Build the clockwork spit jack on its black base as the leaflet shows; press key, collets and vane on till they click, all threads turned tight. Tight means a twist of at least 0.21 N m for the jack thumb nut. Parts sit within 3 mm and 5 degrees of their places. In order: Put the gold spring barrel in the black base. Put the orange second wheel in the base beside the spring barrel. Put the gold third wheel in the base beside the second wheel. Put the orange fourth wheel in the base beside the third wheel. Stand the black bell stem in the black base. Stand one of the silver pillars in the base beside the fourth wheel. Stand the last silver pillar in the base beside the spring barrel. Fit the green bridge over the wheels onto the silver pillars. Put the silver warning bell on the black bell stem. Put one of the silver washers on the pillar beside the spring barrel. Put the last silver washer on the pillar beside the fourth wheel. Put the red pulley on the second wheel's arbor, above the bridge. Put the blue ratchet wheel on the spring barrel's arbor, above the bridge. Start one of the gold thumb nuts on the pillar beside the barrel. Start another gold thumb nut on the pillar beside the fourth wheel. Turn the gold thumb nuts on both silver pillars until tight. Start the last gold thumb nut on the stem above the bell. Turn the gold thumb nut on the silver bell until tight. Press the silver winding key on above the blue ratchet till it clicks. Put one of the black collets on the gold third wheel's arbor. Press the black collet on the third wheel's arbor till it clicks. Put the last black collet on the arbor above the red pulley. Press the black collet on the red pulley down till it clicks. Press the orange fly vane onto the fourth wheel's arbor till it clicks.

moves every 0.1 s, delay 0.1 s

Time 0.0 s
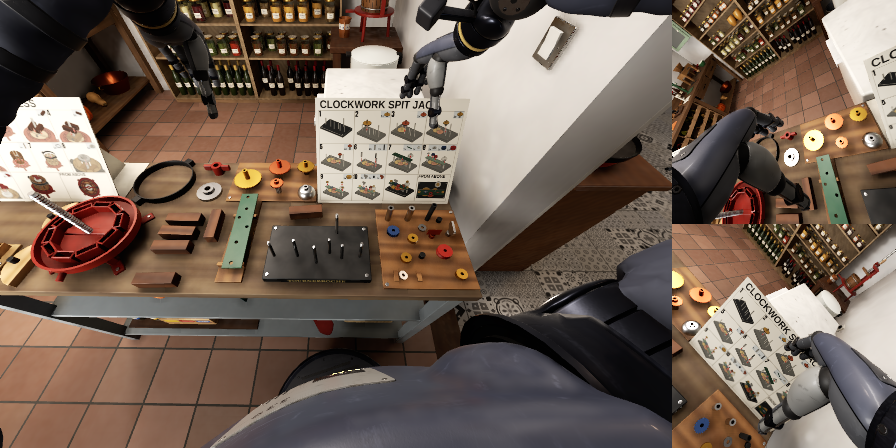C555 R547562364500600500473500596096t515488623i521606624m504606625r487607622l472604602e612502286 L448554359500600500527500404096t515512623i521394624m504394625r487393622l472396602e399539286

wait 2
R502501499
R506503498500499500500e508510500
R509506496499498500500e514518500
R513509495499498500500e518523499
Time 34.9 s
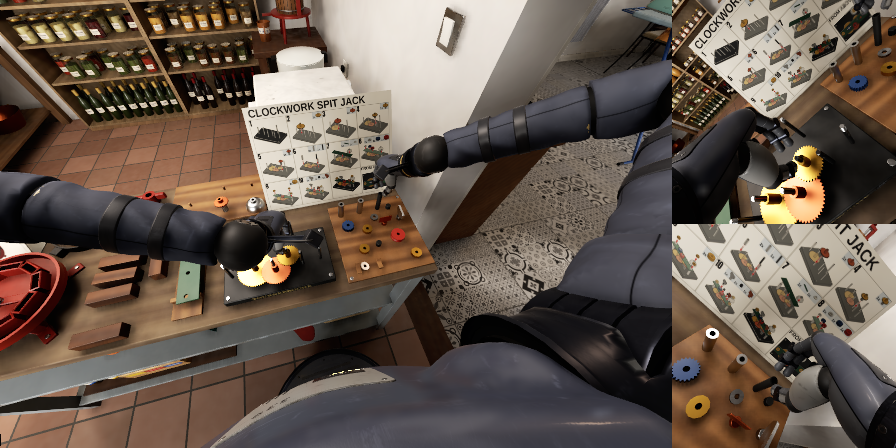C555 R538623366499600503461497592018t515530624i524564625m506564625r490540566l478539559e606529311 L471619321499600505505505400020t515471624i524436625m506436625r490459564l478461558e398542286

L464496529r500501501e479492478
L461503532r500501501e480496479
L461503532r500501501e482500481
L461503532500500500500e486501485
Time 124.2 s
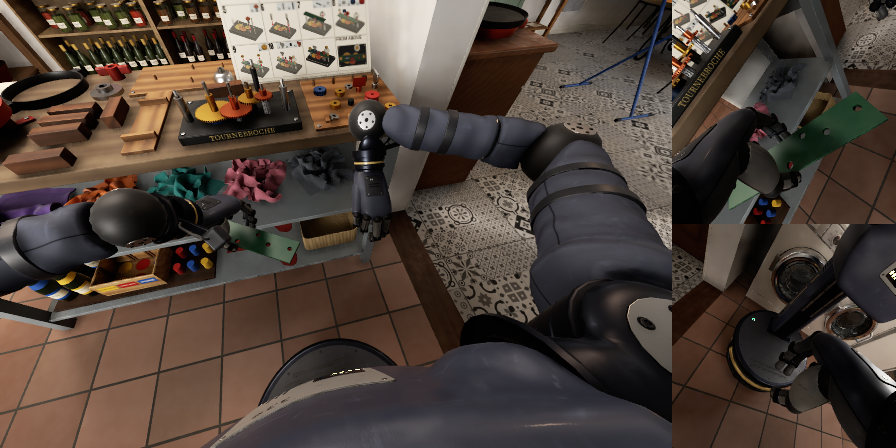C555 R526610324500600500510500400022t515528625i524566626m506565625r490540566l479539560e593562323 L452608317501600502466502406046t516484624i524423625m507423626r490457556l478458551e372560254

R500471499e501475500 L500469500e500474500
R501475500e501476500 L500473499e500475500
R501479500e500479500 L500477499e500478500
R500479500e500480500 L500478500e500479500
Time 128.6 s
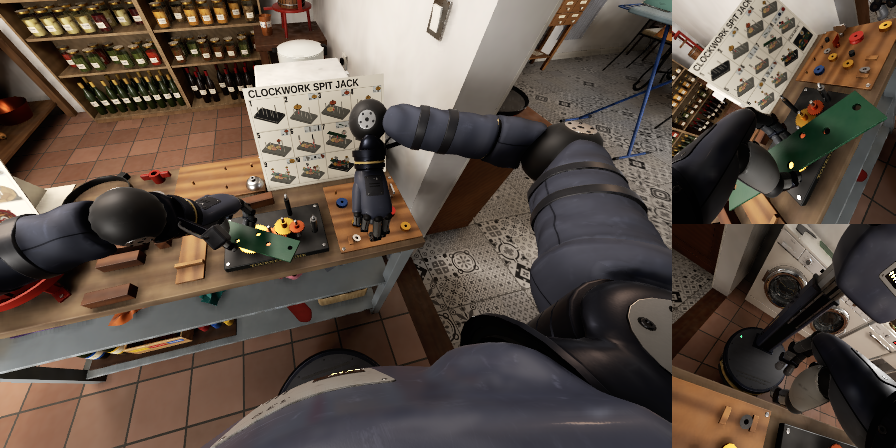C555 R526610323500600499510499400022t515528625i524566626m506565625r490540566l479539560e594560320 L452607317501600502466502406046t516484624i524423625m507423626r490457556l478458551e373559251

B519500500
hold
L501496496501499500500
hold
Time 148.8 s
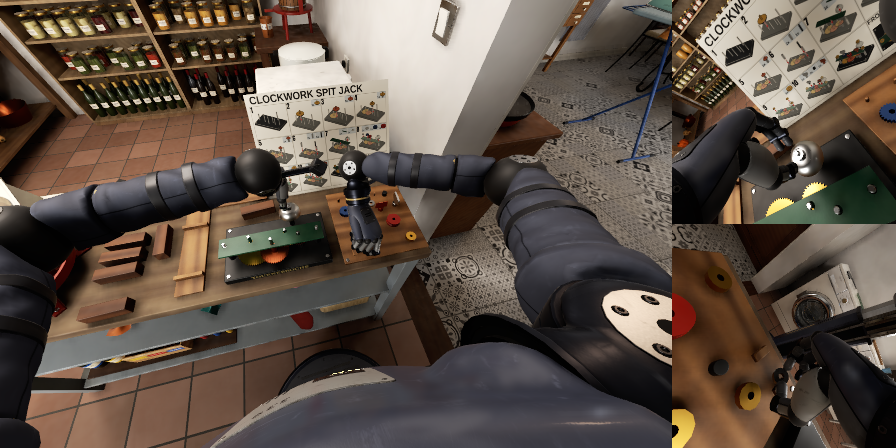C555 R521638327476596486554501416008t518530606i518563607m506544567r490541560l478541554e584576323 L469613347499600501522501402026t515474625i523433625m506432625r490459566l479461559e402565288

R489454498499502499500m500501498r500501498l500501498 L453484488500494500500e467491474
R479462498499506498500t500505498i501495498m500501498r500501498 L451486488499494500500e467491471
R468477497498514497500t499504498i500496498 L450486489499494500500e469491469
R460489496497521496500 L451487489500494500500e472491468
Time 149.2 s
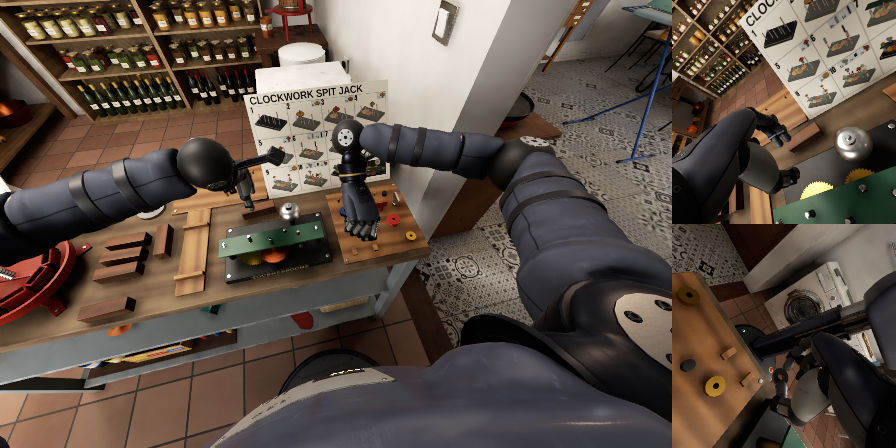C555 R515620327477596487548499412008t518530607i518562608m506545564r490542557l478542552e584569326 L449606343500600501531501405037t515479624i523427625m506427625r490459566l479461559e389560278

R453494496497524495500t500505497i501495497 L451486489500494501500
R449495495498524495500t500506497i501494497 L451487488499494500500
R448495495498524495500t500507497i501493497e468500506 L451487488499494500500
R448494495497524495500i501492496l500500499e468498505 L451486488500494500500
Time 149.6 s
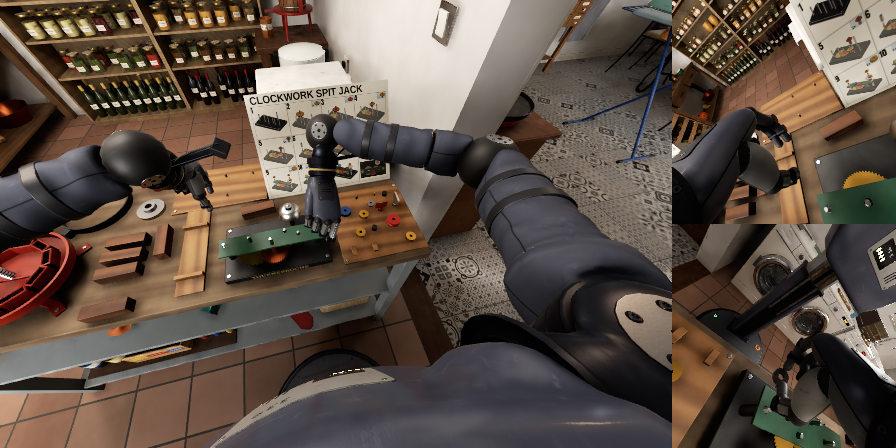C555 R494618325480598490514493401008t518530607i518563608m506545563r490542557l478542552e571570329 L428600338500600500540500408037t515479624i523427625m506427625r490459566l479461559e377557263

R448494496498524496500t501509496m500500499e469499503 L451486489500493500500
R448495495498525496500i502491495e471501501 L451486489500493500500
R448495495498525496500t501510495i502490495r499501499e468498501 L452486489500494501500
R448495496498524496500e468496500 L455487489500495501500
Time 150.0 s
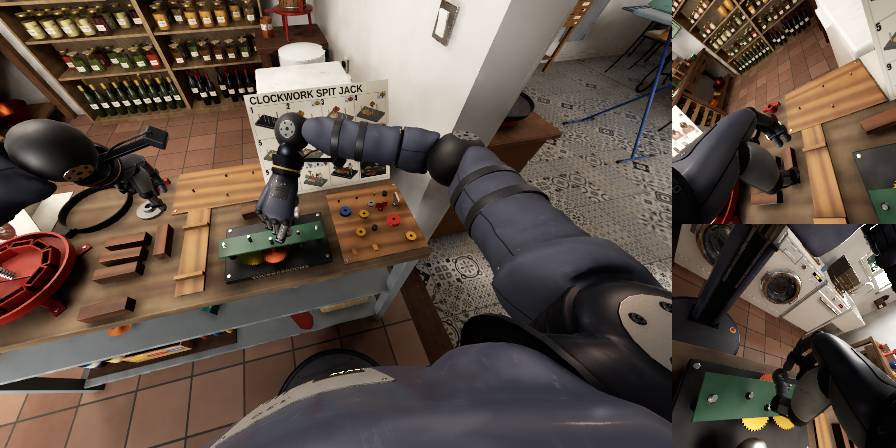C555 R472615324485599493477489403008t518530607i518563608m506545563r490543556l478542551e557569331 L406594333500600500548500412037t515479624i523427625m506427625r490459566l479461559e370554249

R447494496498524496500e468496498 L463490491500495500500
R448495496498524495500e467496496 L474493494
R453495496498525495500e472494496 L487496497500498500500
R458498497498524496500e476493496
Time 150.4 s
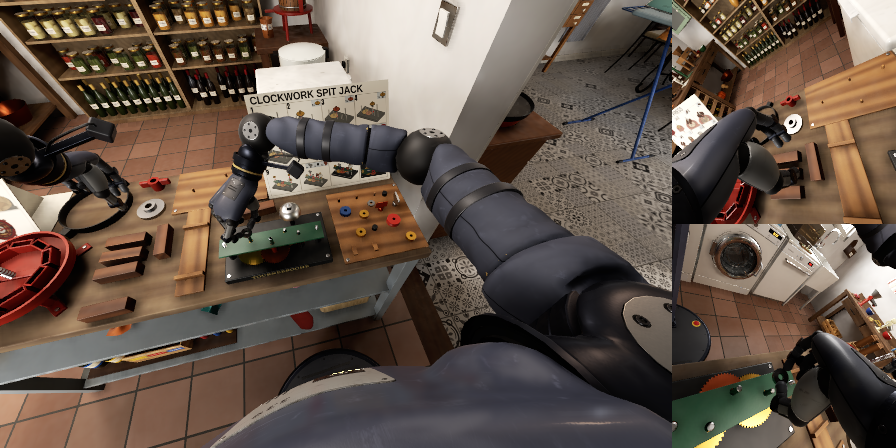C555 R449613322491599493444489418008t518530607i518563608m506545562r489543556l478542551e543567330 L392590330500600500553500415037t515479624i523427625m506427625r490459566l479461559e367552239

R465508498499518498500e476499495
R472519498500510499500
R484524499500504499500
R495524500
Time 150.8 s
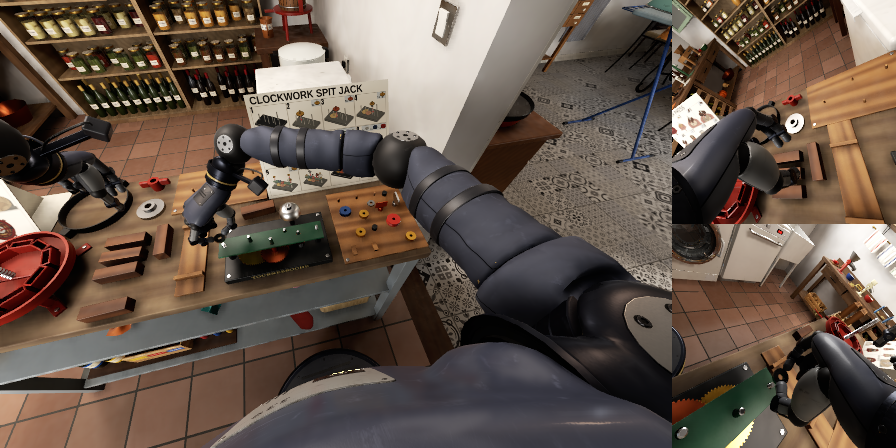C555 R435617321493599493427490432008t518530607i518563608m506545562r489543556l478542551e532567328 L392590330500600500554500416037t515479624i523427625m506427625r490459566l479461559e367552238

R500515501t500508497i501491496
R501505501501500501500t500505498i501494497
Ri501495498
Rm500500501r500500501l501500501
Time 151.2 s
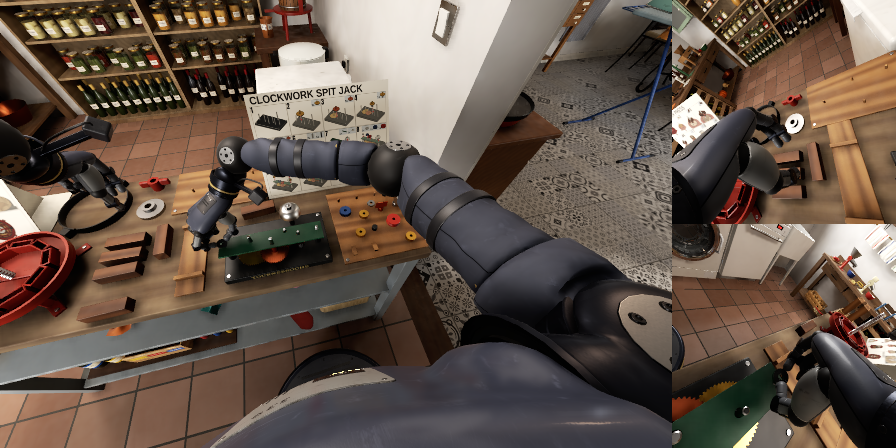C555 R435622321493600493427490433008t518530607i518562608m506545562r489543556l478542551e530570326 L392590330500600500554501416037t515479624i523427625m506427625r490459566l479461559e366552238

hold
R500500501500500496500
R499500501501500491500
R498500501502500489500
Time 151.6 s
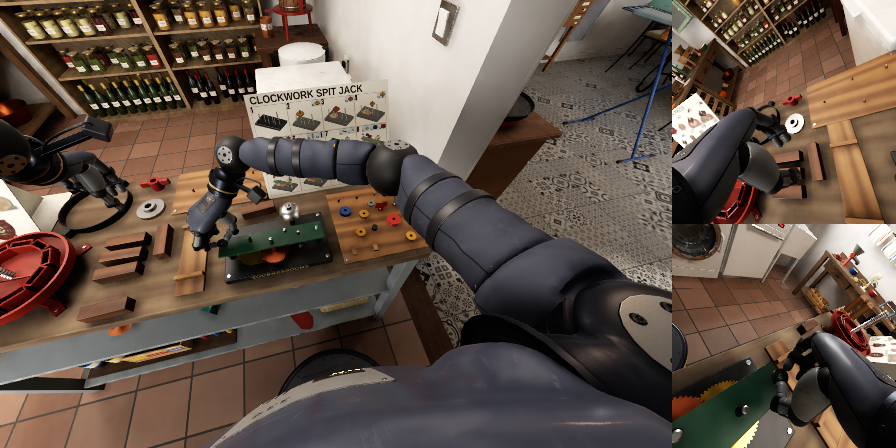C555 R435623321497600493426493433008t518530607i518562608m506545563r490543557l478542551e529570326 L392590330500600500554500416037t515479624i523427625m506427625r490459566l479461559e366552238

R498501501502500489500
R499502501
R500503500500500498500
R501504500
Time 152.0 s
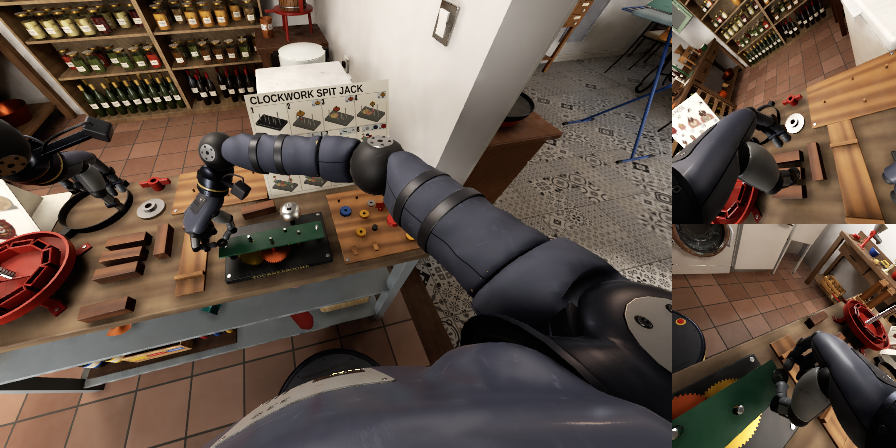C555 R435623322509599495426503433008t518530607i518562608m506545563r490543557l478542551e522567324 L392590330500600500554500416037t515479624i523427625m506427625r490459566l479461559e367552238

R501504500
hold
hold
hold
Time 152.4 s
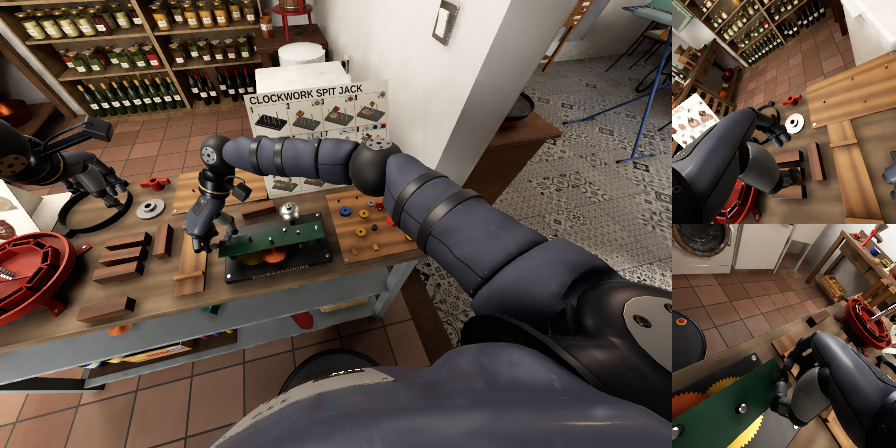C555 R435624322509599495426503433008t518530607i518562608m506545563r490543557l478542551e521567324 L392590330500600500554500416037t515479624i523427625m506427625r490459566l479461559e367552238

hold
R500503500t500502499i501497499
R500506500t500501500i500499500
Rt500498500i500502500
R500500500t500497501i499503500
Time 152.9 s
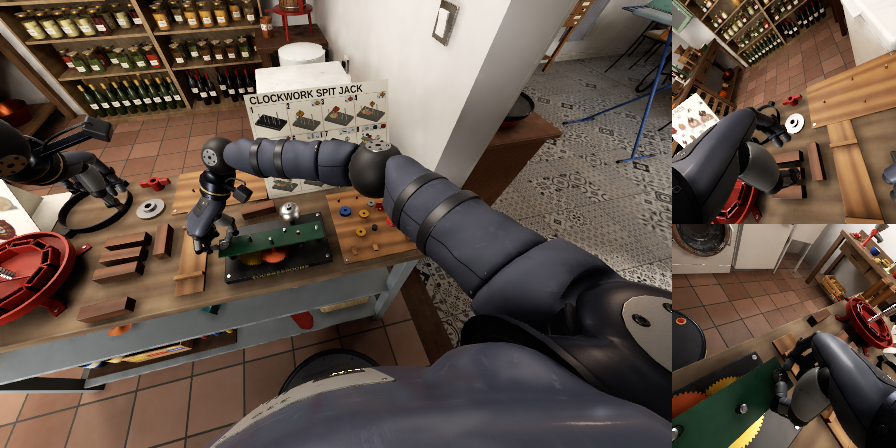C555 R435626322509599495426503433009t518530607i518562608m506545563r490543557l478542551e521568324 L392590330500600500554500416037t515479624i523427625m506427625r490459566l479461559e367552238

Rt499495500i499505500
Rt499494500i499507499m500499505r500500502l500499501
Rm500498507r501497504l501497503
Rt500498499i500503500m500498508r500499504l500499504
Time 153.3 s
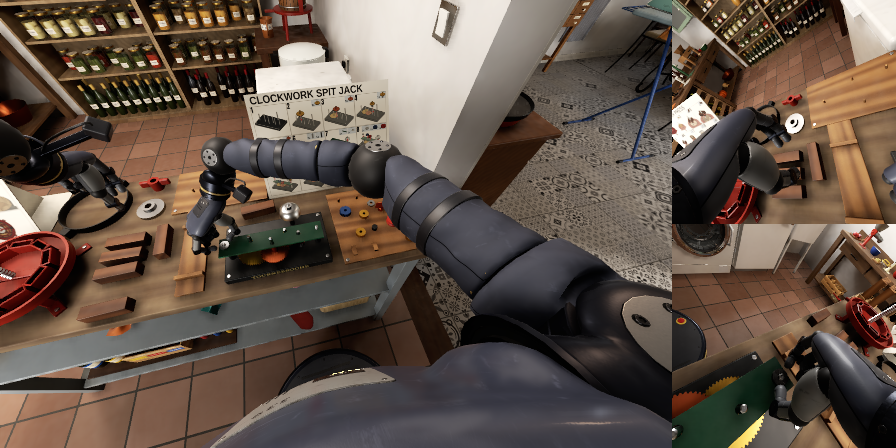C555 R435626322509599495426503433017t517524607i517568608m506544566r490543558l478541552e521568323 L392590330500600500554500416037t515479624i523427625m506427625r490459566l479461559e367552238

R501498500m500500506r500497504l500500504
R501486500r500498504l500500503e503490503
R503474501m500501502e504481506
R516472508500502500500r500500502l500500502
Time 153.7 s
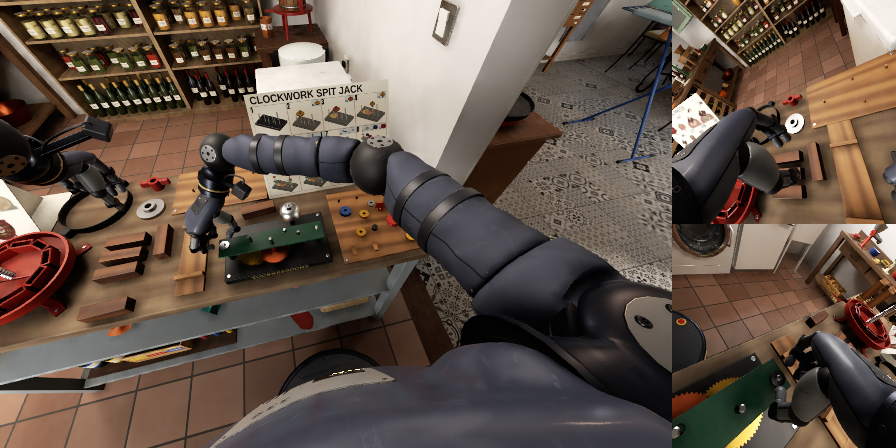C555 R435622322509599495426503433018t517523607i517570608m506543573r490539563l478540557e522566324 L392590330500600500554500416037t515479624i523427625m506427625r490459566l479461559e367552238

R532478516501505500500m500500501r500500502l500500502
R544489522501507501500r500501501
R549499524500508501500r500501501
R550504525500508501500r500501501e555501509
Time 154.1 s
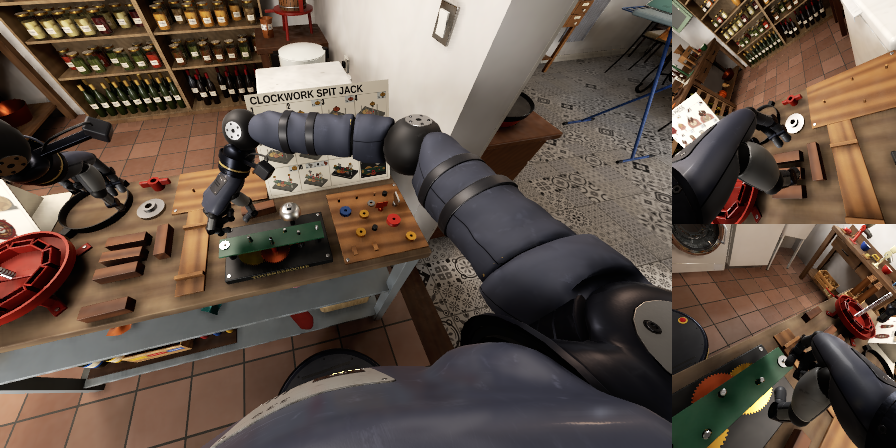C555 R449615329508600496421504438018t517523606i517570608m506544574r490540565l478540559e536561330 L392590330500600500554500416037t515479624i523427625m506427625r490459566l479461559e367552238

R549504524501507501500l501499501e551498506
R549504524501507501500e550499502
R549505524501507501500e549501498
R550505525501508501500e547502495
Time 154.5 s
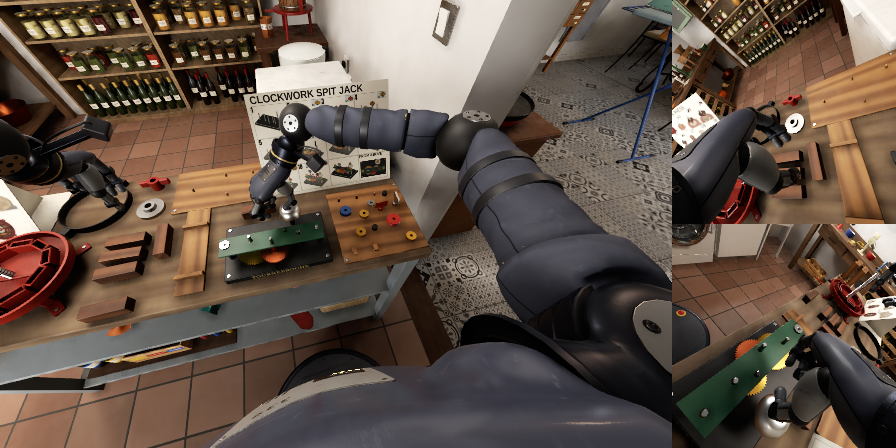C555 R471616339505600496415503448018t517523606i517570608m506544574r490540566l479539560e559561332 L392590330500600500554500416037t515479624i523427625m506427625r490459566l479461559e367552238

R550504525501508501500e544501493
R549504525501507500500e541499491
R549504524501507500500
R549504524501508501500
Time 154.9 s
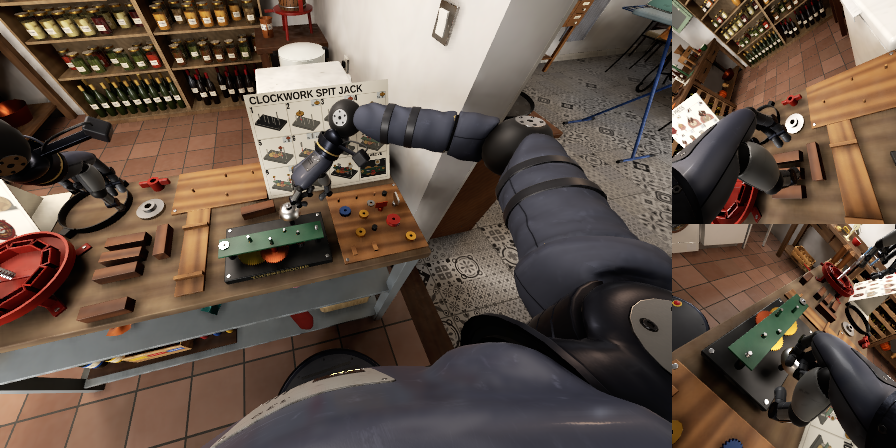C555 R492618350504600498409502458018t517523606i517570608m506544574r490540566l479539560e578561329 L392590330500600500554500416037t515479624i523427625m506427625r490459566l479461559e366552238

R549504525501508501500
R550504525501507501500e531498486
R549504525501507501500
R548505524501508501500
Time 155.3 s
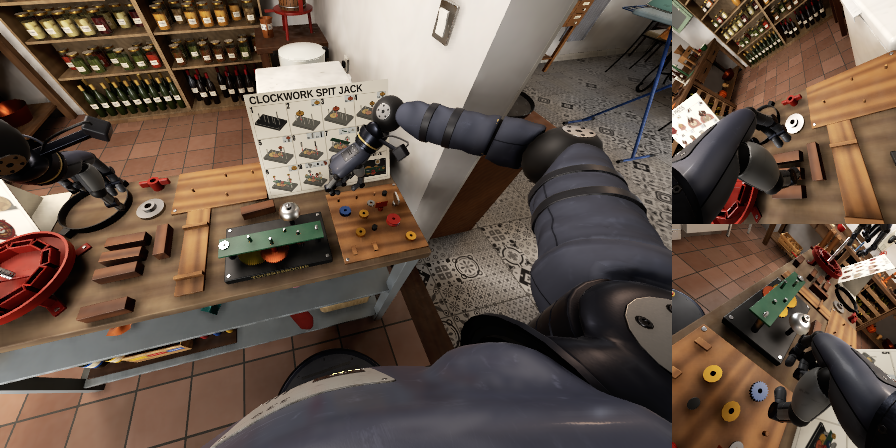C555 R514620360501600499405501469018t517523606i517570608m506544574r490540566l479539560e593562323 L392590330500600500554500416037t515479624i523427625m506427625r490459566l479461559e366552238

R546509523501509500500
R535523517501506500500
R521537510e501512497
R509538505
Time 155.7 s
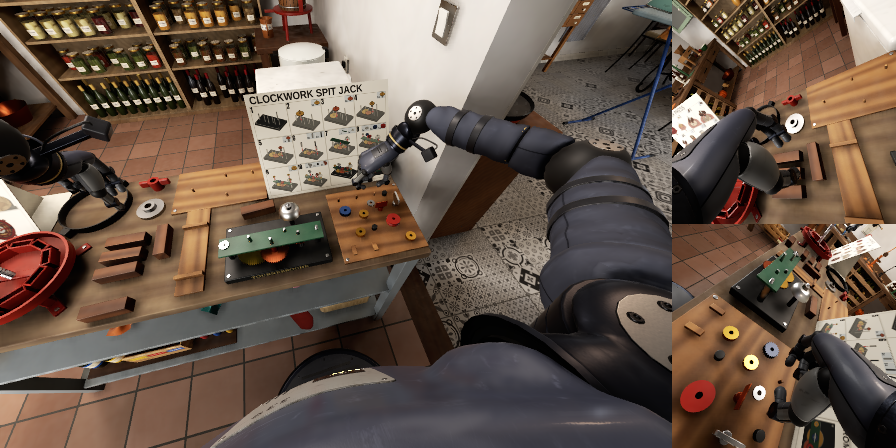C555 R531627369500600500402500478018t517523606i517570608m506544574r490540566l479539560e602564317 L392590330500600500554501416037t515479624i523427625m506427625r490459566l479461559e366552238

R502529502
R499516500
R500505500
hold
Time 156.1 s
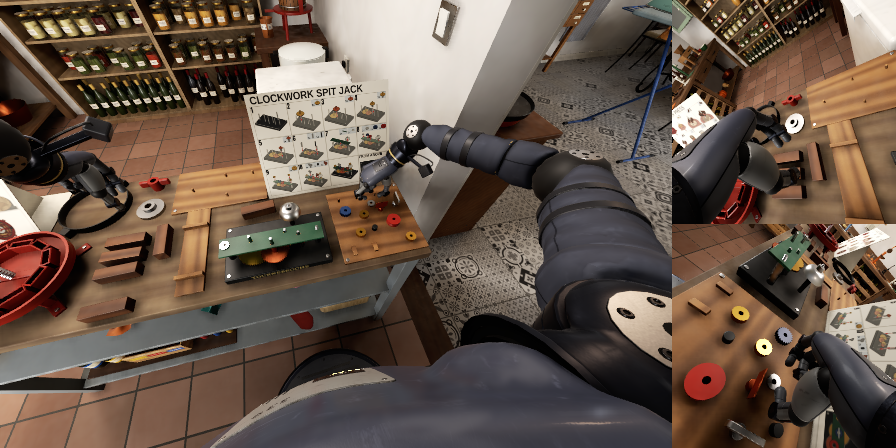C555 R533638369501600500402501478018t517523606i517570608m506544574r490540566l479539560e600569317 L392590330500600500554500416037t515479624i523427625m506427625r490459566l479461559e367552238

hold
R499506500
R499512500
R500515500
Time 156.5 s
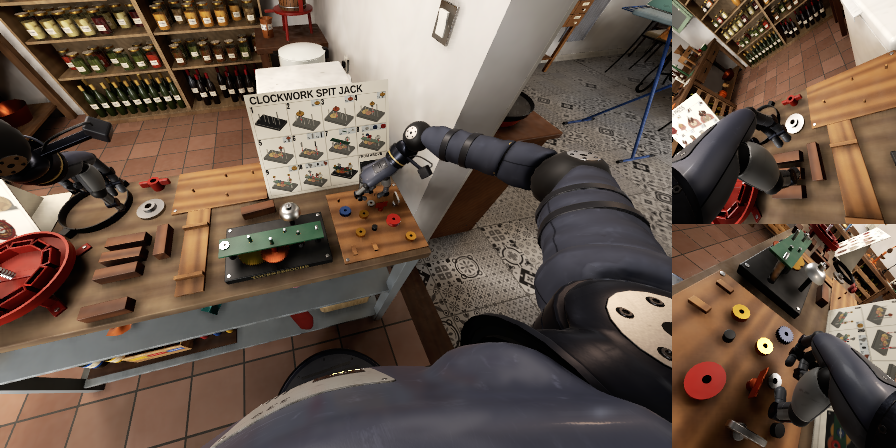C555 R533640369501600500402501478018t517523606i517570608m506544574r490540566l479539560e600569318 L392590330500600500554500416037t515479624i523427625m506427625r490459566l479461559e367552238

R500514501
R500510500
R500506500
R500503500
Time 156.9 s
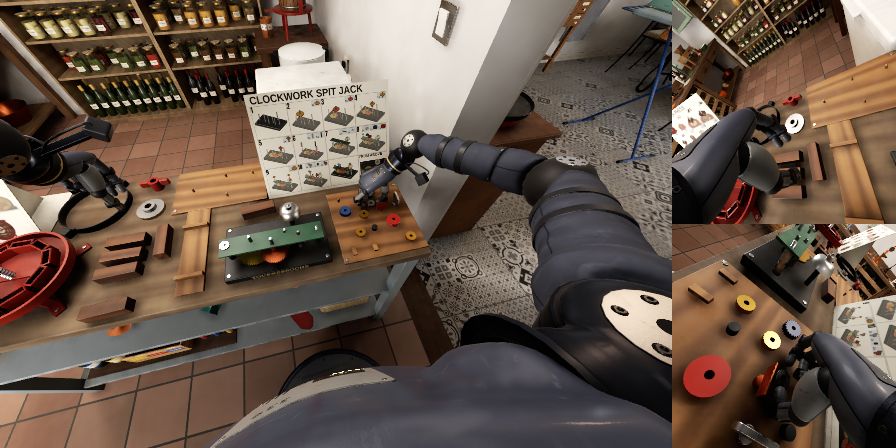C555 R533645369501600500402501478018t517523606i517570608m506544574r490540566l479539560e598572318 L392590330500600500554500416037t515479624i523427625m506427625r490459566l479461559e367552238

R500503500
R500503500
hold
Ri499501501
hold
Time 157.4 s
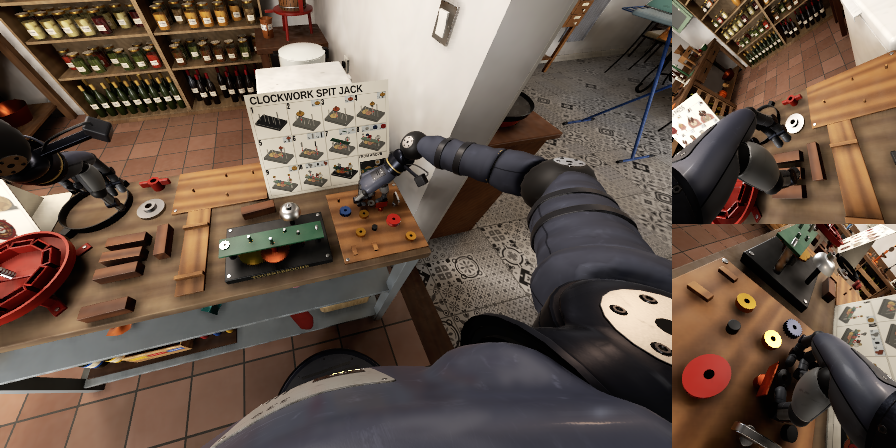C555 R532646370500600500402501478018t517523606i517570607m506544574r490540566l479539560e598573318 L392590330500600500554501416037t515479624i523427625m506427625r490459566l479461559e367552238

hold
Rt500505500i500496501
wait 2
R501503500i500495501
Rt500502500
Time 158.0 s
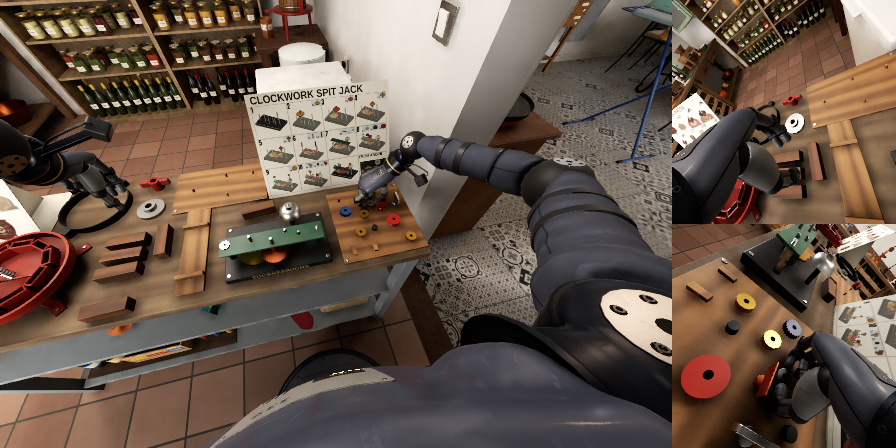C555 R532646370500600500402500478012t517528606i517566607m506543574r490540566l479539560e598573318 L392590330500600500554500416037t515479624i523427625m506427625r490459566l479461559e367552238

Ri500495501
Rt500499500i500499500
Rt501502498i501497498m500500498r500500498l500501498
Rm500500497r500500497
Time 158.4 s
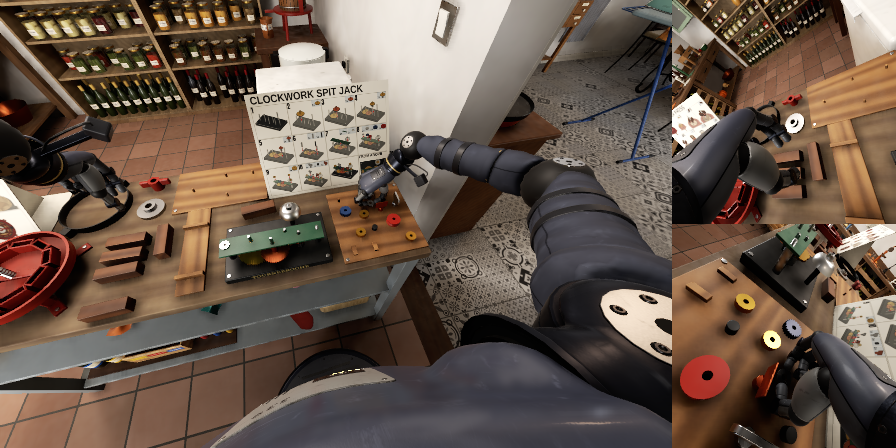C555 R532646370500600500402500478010t517528607i518563608m506543574r490540566l479539560e598573318 L392590330500600500554501416037t515479624i523427625m506427625r490459566l479461559e367552238

Rt501504498i501496499m500500497l500500497
Rt500503499m500500497r500500497l500500498
Rt500503499i500495499m500500497r500500497l500500498
Rt500504499i500494499m500500497l501501498
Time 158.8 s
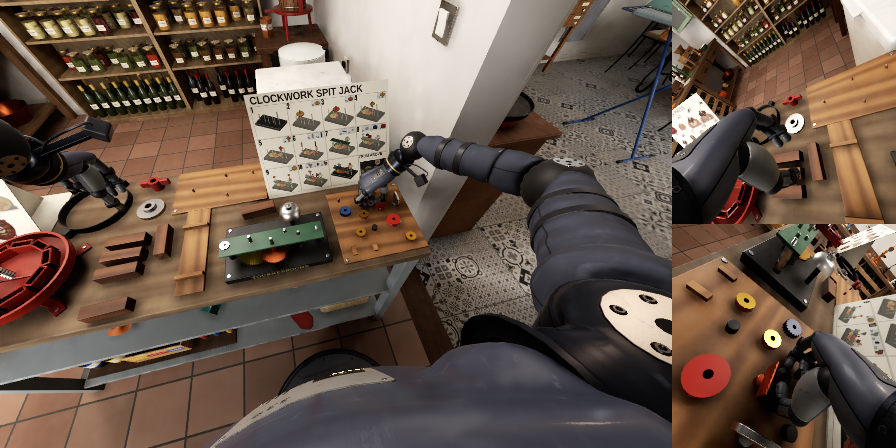C555 R532646370500600500402500478009t518529606i518563607m506544570r490540563l478539557e598573318 L392590330500600500554501416037t515479624i523427625m506427625r490459566l479461559e367552238

R501496499
R501485499t501505498i501493498m500500497r500501498l500501498
R496472497t501508497i501492497r500501498l500500498e507484500
R489464491500499500500t501509496i502492496m500501497r500501498l500500498e508480500
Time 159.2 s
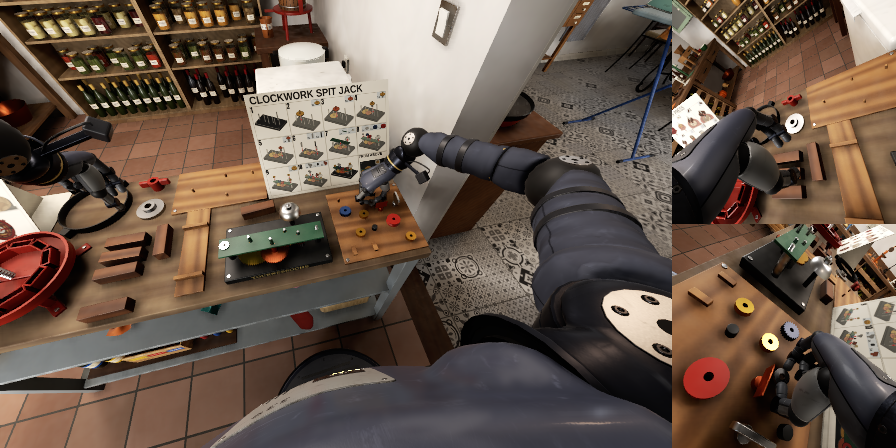C555 R532642369501600500402501478008t518529607i518562608m506544567r490541560l479541554e599572317 L392590330500600500554500416037t515479624i523427625m506427625r490459566l479461559e366552238

R481466482500495500500i502491496r500501498l500501498
R473475475500489500500t501510495m500501498r500501498
R468483471500485500500m500501498r500501498l500501498
R465485469499485500500
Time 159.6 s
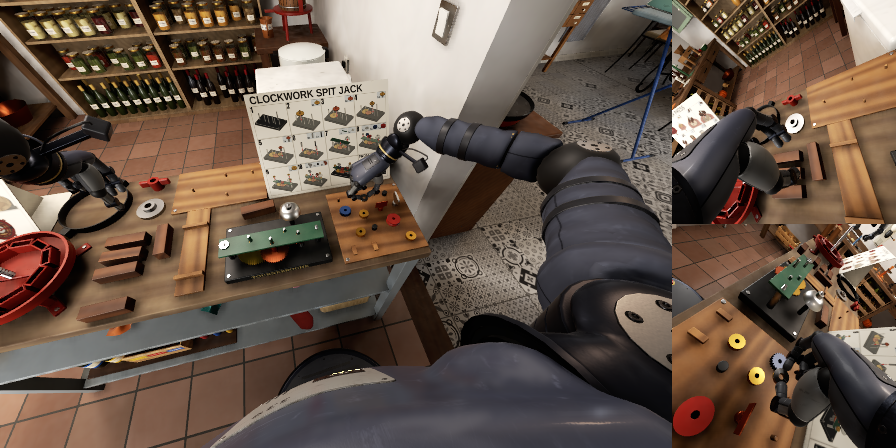C555 R523629361501600501405501468008t518530607i518562608m506545564r490542558l478541552e600565318 L392590330500600500554501416037t515479624i523427625m506427625r490459566l479461559e366552238

R465484469499487500500e484495510
R465484468500487500500i501490495r499501499e483494510
R465485468500487500500e480495511
R465485468500487500500e478496511
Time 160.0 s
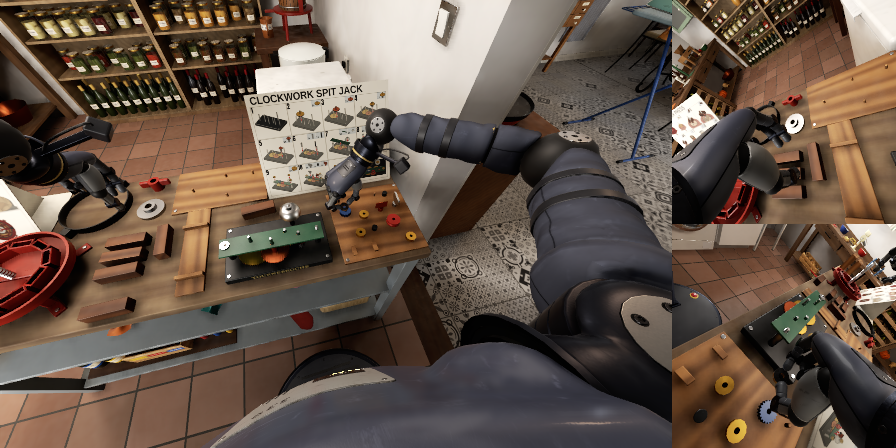C555 R508622348501600501414501449009t518530607i518562608m506545563r490543556l478542551e594564322 L392590330500600500554501416037t515479624i523427625m506427625r490459566l479461559e367552238

R466488470499487500500e475498511
R469492472499488500500e474500510
R477502478500491500500e479503507
R487512488500496501500e488506503
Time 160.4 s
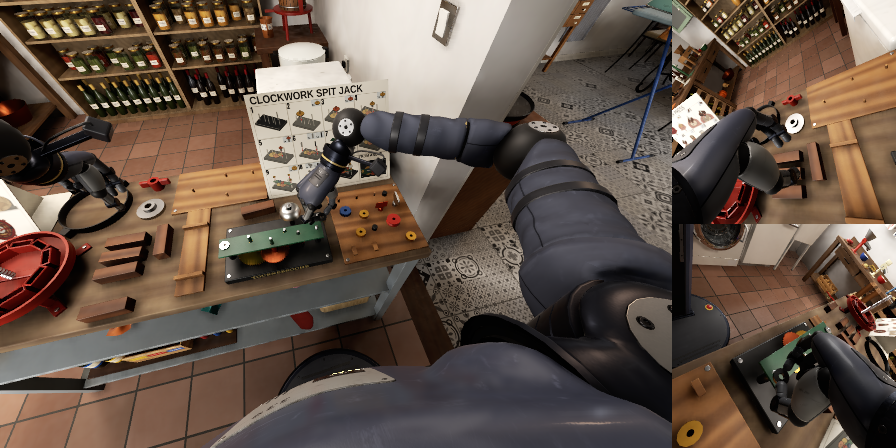C555 R493618335501600500425501434009t518530607i518562608m506545563r490543556l478542551e584563327 L392590330500600500554500416037t515479624i523427625m506427625r490459566l479461559e367552238

R496514496
R500508500
hold
hold
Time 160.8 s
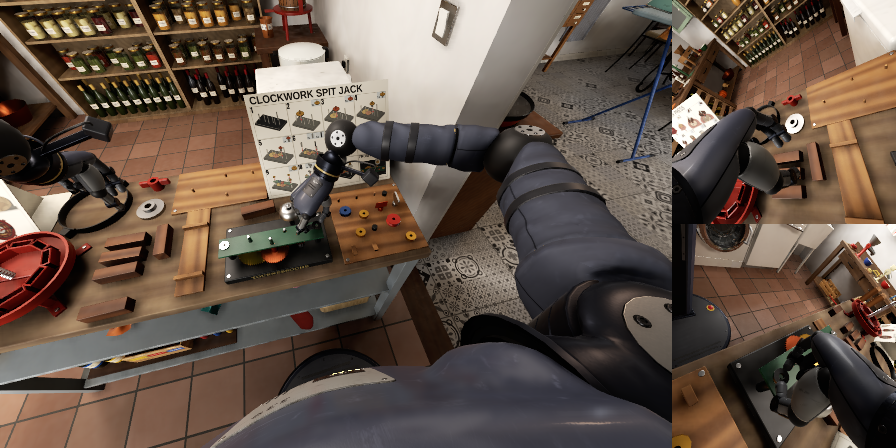C555 R491622334500600500426500433009t518530607i518562608m506545563r490543556l478542551e580565328 L392590330500600500554501416037t515479624i523427625m506427625r490459566l479461559e366552238

hold
R500500501496500498500
R499501503493500496500
R498501503491499495500
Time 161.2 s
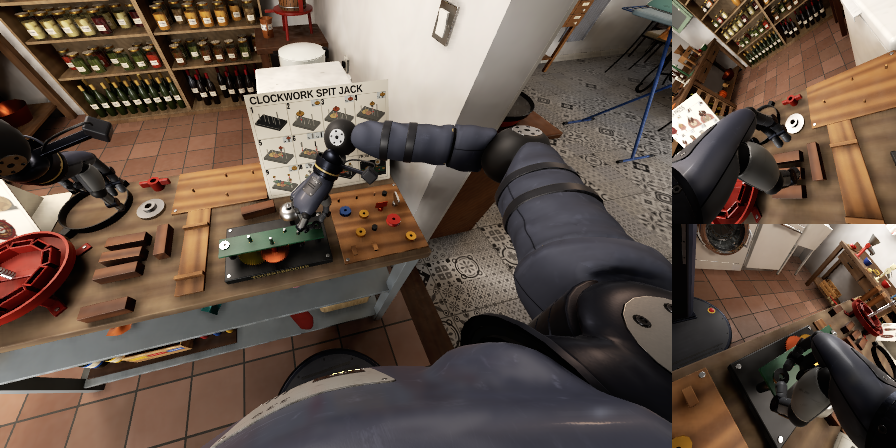C555 R491622334502600496426499433009t518530607i518562608m506545563r490543556l478542551e580565328 L392590330500600500554501416037t515479624i523427625m506427625r490459566l479461559e366552238

R499501503491499495500
R499503501495500496500
R500504500
R501504500
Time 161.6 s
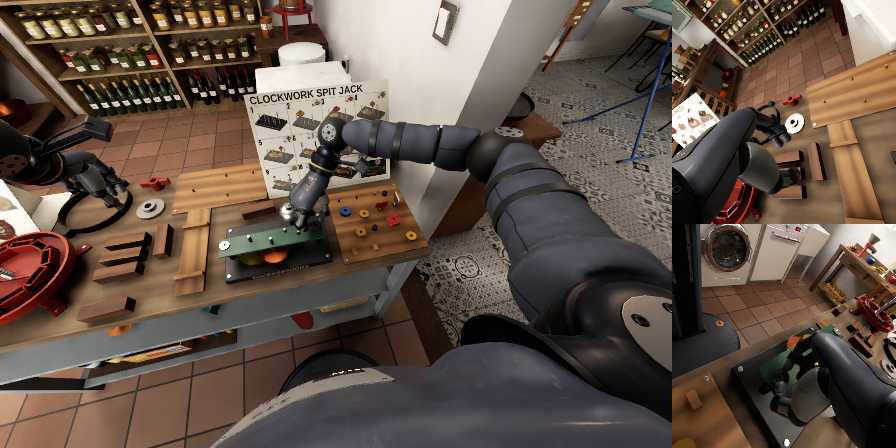C555 R491623334508599487426497433009t518530607i518562608m506545563r490543556l478542551e574566329 L392590330500600500554500416037t515479624i523427625m506427625r490459566l479461559e367552238

R501504500
hold
hold
hold
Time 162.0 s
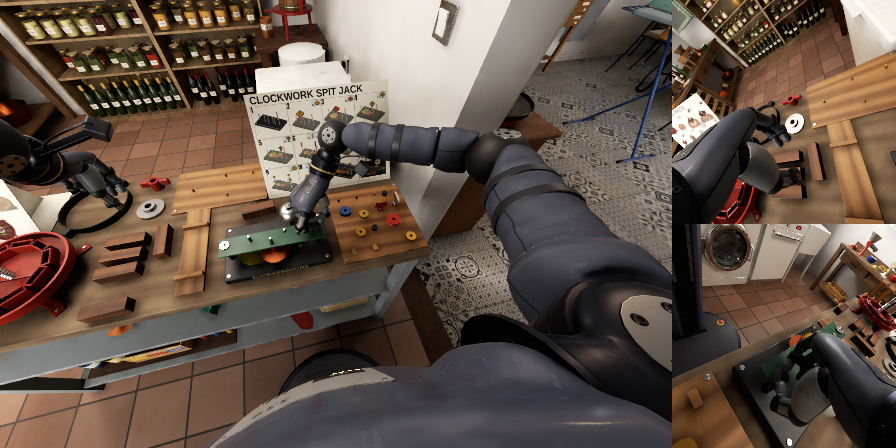C555 R491625334508599487426497433009t518530607i518562608m506545563r490543556l478542551e574567329 L392590330500600500554500416037t515479624i523427625m506427625r490459566l479461559e367552238

R500503500t500505498i501495498
R500506500t500499500i500499500
Rt500498500i500502500
R500500500t500497500i500503500
Rt500496500i500505500
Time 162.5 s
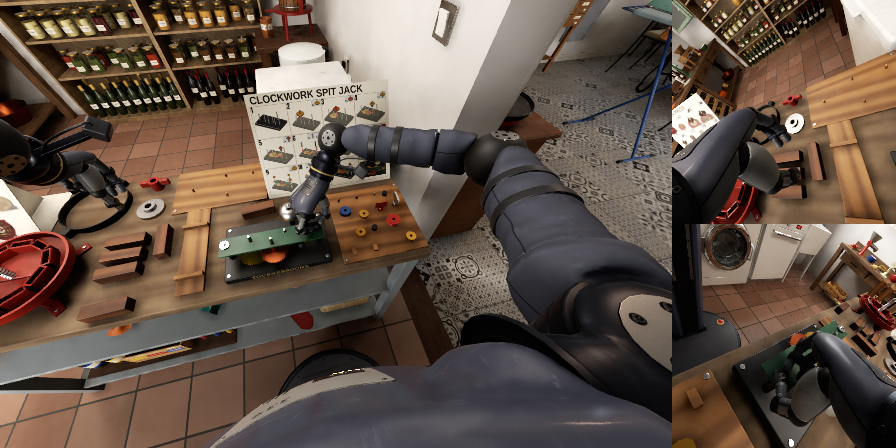C555 R491626334508599487426497433009t518529607i518562608m506545563r490543556l478542551e573568329 L392590330500600500554500416037t515479624i523427625m506427625r490459566l479461559e367552238

Rt499495500i499507500m500499505r500498503l500499504
Rm500498507r500499503l500499503
Rm500498507r500498507l501498506
R501498500i500501499m500500506r500500504l501499503
